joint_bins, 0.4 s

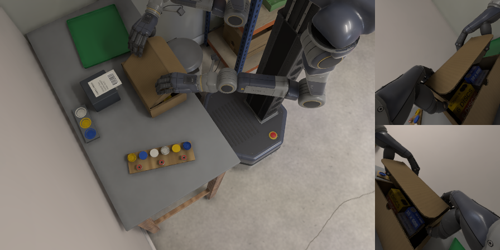R joints 15 -6 30 99 75 -79 -83, 422 -266 926, 49 32 -81, 67 45 59, 61, tips 15 9 125, 21 85 125, 4 85 125, -13 85 121, -27 87 109. L joints -23 -9 -15 102 -11 -20 9, 424 -75 926, 49 -33 -81, -66 46 -59, 60, tips 16 -9 125, 21 -85 126, 4 -84 125, -12 -85 121, -27 -87 109. Torso joints 665. Base. Camera 657 458 2026, -18 -31 -93, -85 53 -1

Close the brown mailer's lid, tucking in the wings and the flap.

128 127 128 131 126 129 131 173 128 125 128 128 130 129 128 131 128 128 131 128 128 131 128 128 127 128 128 128 128 128 162 128 128 128 128 128 128 128 128 128 128 128 128 128 128 128 128 128 128 128
